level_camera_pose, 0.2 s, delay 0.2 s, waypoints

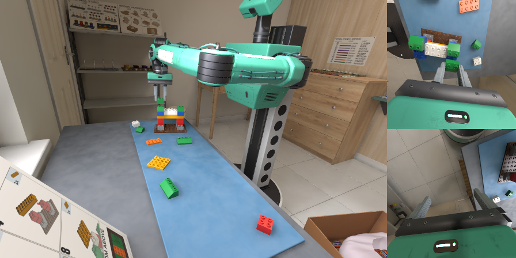R -177 209 1137, -1 100 1, 24 1 -97, 110. L -147 240 886, 0 100 0, -99 0 -16, 30. Base. Camera 401, 3 40 91, 100 -6 0
R456552534499600501524501403110 L463560472500600500401500484030 B500500500

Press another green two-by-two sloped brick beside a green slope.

L464560471500600500401500484018 B501500500
